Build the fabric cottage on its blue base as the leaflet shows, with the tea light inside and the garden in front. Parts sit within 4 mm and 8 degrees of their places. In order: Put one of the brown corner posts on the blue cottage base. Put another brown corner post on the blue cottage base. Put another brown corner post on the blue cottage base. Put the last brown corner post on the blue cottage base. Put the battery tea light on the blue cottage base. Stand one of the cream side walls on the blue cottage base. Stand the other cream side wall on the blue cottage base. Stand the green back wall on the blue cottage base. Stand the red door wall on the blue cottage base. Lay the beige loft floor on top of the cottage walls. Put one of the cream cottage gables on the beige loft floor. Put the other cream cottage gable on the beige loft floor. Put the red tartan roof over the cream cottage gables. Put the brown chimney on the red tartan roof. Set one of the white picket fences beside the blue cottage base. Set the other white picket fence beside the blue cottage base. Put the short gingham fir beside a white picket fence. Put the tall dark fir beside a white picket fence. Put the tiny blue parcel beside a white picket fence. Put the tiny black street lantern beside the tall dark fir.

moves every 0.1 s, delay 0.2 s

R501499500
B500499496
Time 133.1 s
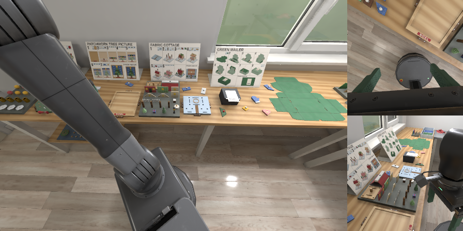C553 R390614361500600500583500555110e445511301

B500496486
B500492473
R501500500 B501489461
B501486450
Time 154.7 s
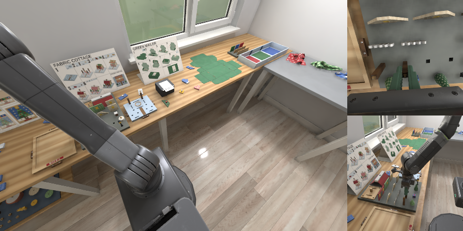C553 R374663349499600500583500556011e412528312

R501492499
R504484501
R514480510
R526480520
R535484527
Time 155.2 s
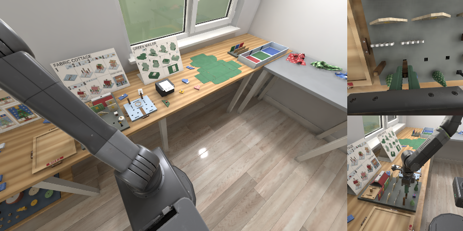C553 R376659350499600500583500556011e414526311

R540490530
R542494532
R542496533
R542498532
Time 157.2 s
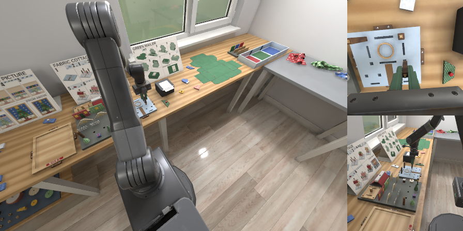C553 R448660408499600500583501556011e450531347

hold
R499499499
R499499498
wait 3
R500502500
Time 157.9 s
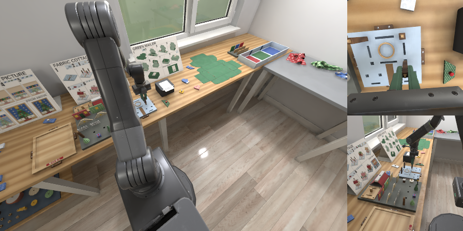C553 R448659408499600500583500556011e450531347

R500504500
R500505499
R500505499
R500506499
R500506499
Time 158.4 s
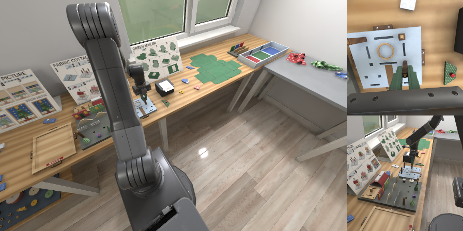C553 R448662408499600500583500556011e449532349

hold
hold
R500500499500500500511
hold
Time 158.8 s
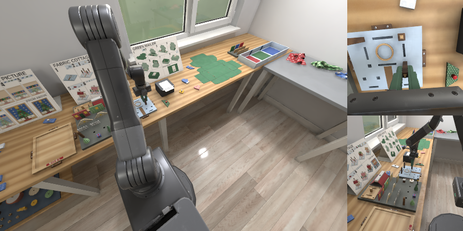C553 R448663408499600500583500556011e449533350

hold
hold
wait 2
R500496499
R500482499
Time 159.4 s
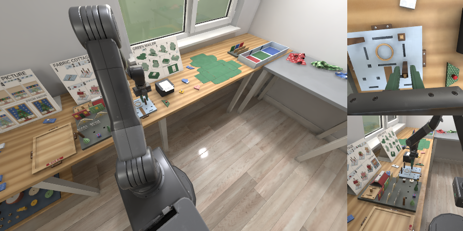C553 R448664408499600500583501556022e449533350

R498467497
R484466486
R469474475500500500506
R461483469
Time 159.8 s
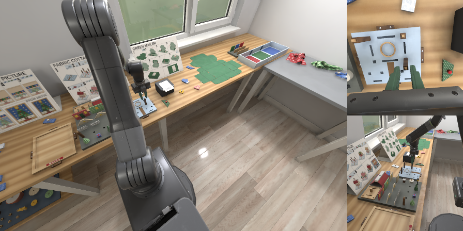C553 R447654407499600500583500556022e450529345

R459489467
R458492466
R458493466
R458495466
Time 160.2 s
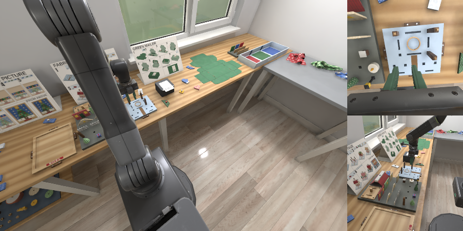C553 R427647392500600500583500556028e443521330

R458497466
R458497466
R457497467
R458499466
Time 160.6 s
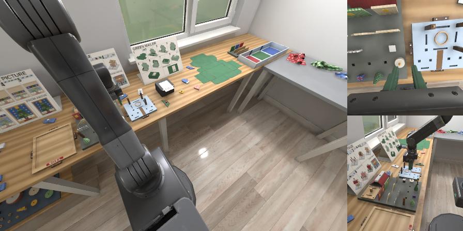C553 R411646379500600500583500556028e438519322

R458500466
R458500467
R458501467
R458503466
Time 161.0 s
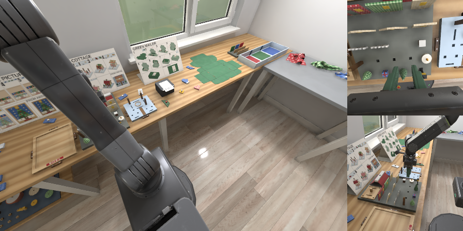C553 R392645364500600500583500556028e431519314

R458505467
R459507468
R461509469
R470512476
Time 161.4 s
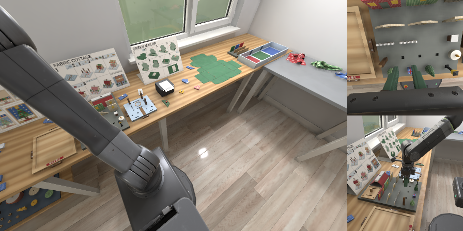C553 R371648348500600500583500556028e420522306

R481513484
R492508493
R498502498
hold
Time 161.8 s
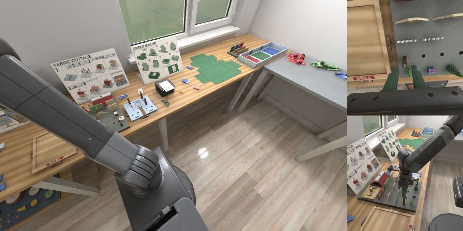C553 R362653340500600500583500556028e413525304

R501499500500500500500
hold
R501501500
R502511501
R502521501
R502523500
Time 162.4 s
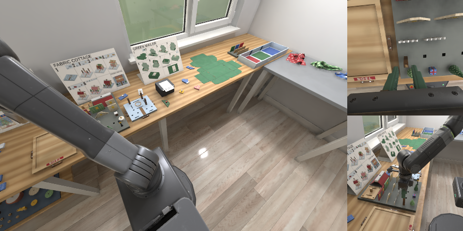C553 R361653340500600500583500556028e412526304

R501519500
R501511500
hold
hold
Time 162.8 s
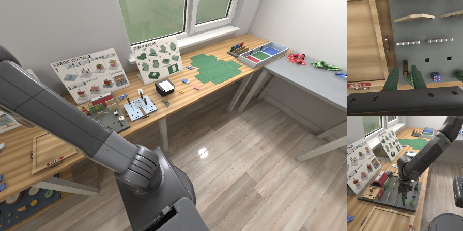C553 R362662340500600500583500556028e407530306

R502499499500500500480
hold
R501499500
hold
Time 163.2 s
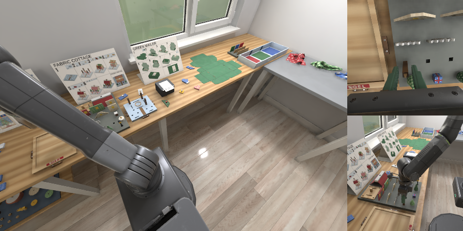C553 R362663340500600500583500556025e406531306

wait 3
R501499499500500500490
hold
R501499500
hold
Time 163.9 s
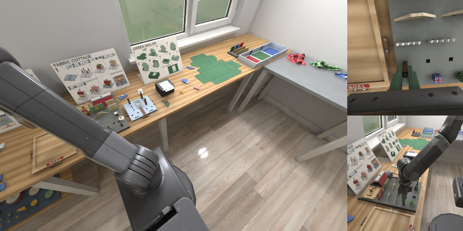C553 R362663340500600500583500556011e406531306

hold
R501498500
R501492500
R504485501
R515482511
R528482522
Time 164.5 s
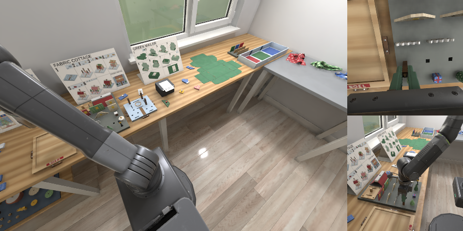C553 R362662340500600500583500556011e407530306

R537487529
R541492532
R542495533
R543497533
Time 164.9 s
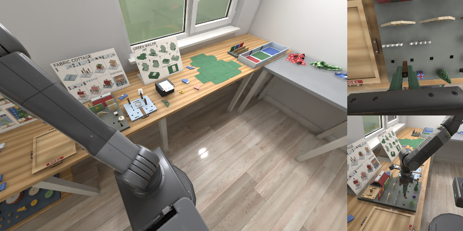C553 R374655350500600500583500556011e418524311

R543498533
R542498533
R542499533
R542501533
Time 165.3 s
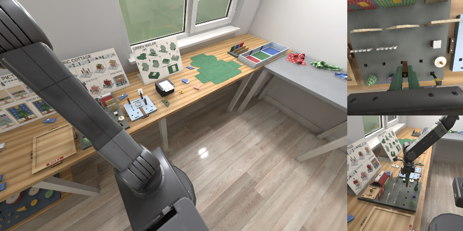C553 R390654364500600499583501556011e424523317

R542502533
R542503533
R542505533
R539507532
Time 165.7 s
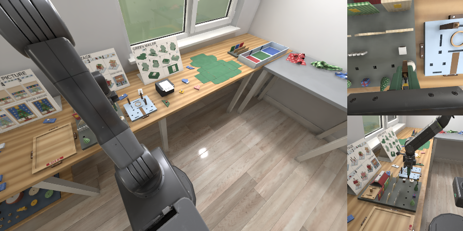C553 R411655381500600499583501556011e434524329

R531509524
R521510516
R510506507
R503502501
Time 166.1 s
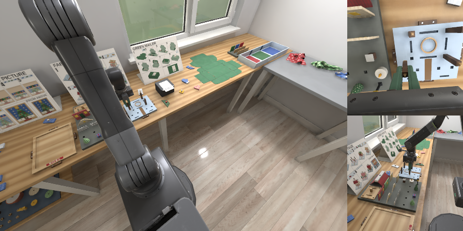C553 R425658392500600499583501556011e438526336

hold
hold
R500502500
R500504500
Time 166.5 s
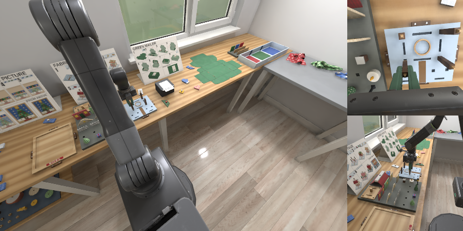C553 R427659394500600500583500556011e439528339

R500505499
R500506499
R500506499
R500505498
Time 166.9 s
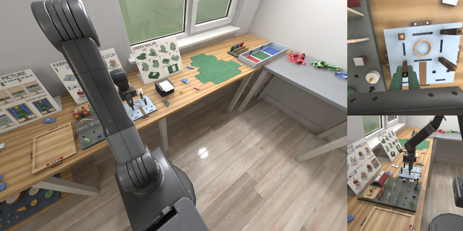C553 R427662394500600500583500556011e438529340

R500503498
hold
R500500499500500501500
hold
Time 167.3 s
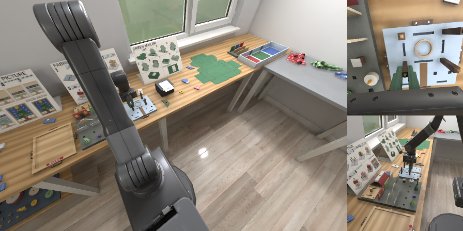C553 R427663394500600500583500556011e438530341

hold
R500500499500500500511
hold
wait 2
R500497499500500500530
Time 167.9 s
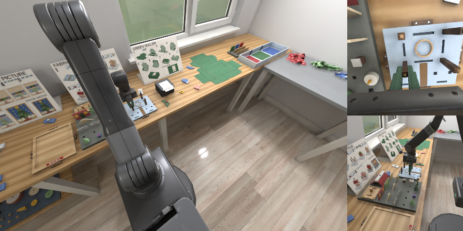C553 R427663394500600500583500556011e438530341

R498484496
R494471491
R485474478
R476485466
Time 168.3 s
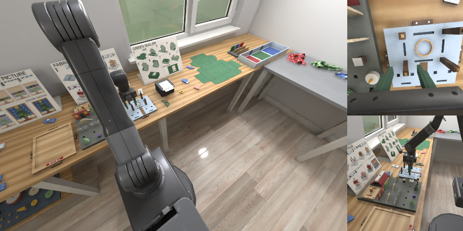C553 R427659393500600500583500556052e439526336

R472500461
R473512463
R481518473
R490518484
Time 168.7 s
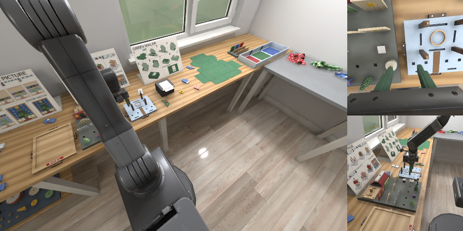C553 R418654381500600500583500556052e436522328

R496511493
R499503497
hold
hold
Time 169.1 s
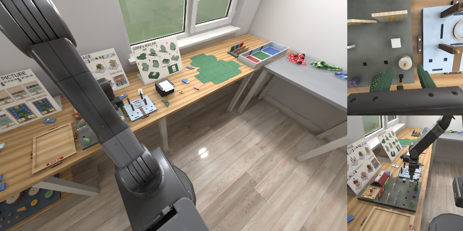C553 R412661373500600500583500556052e430524327

hold
hold
R501500500
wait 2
R501499499
hold
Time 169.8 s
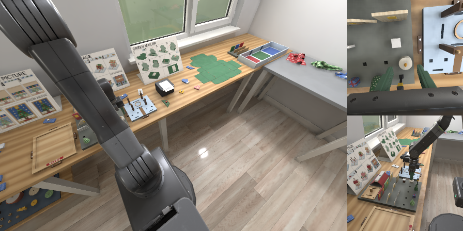C553 R412661373500600500583500556052e430525327

hold
R501510500
R501520500
R501522500
R501518500
R501510499
